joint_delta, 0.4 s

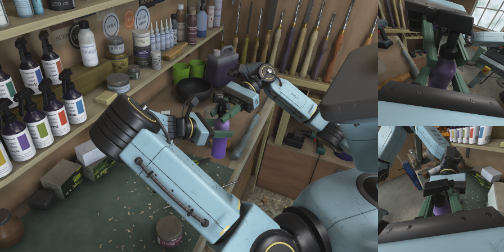R joints 74 3 -46 69 -67 79 -51, 453 132 316, -36 86 -35, 93 38 -1, 34. L joints -46 142 23 105 -135 -50 51, 454 108 262, 8 -96 -26, -100 -8 -2, 47. Torso joints 347. Camera -180 457 780, 76 -28 -58, -32 -95 3

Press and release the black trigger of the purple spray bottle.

R501500500499501500500536 L499500500499498498500490
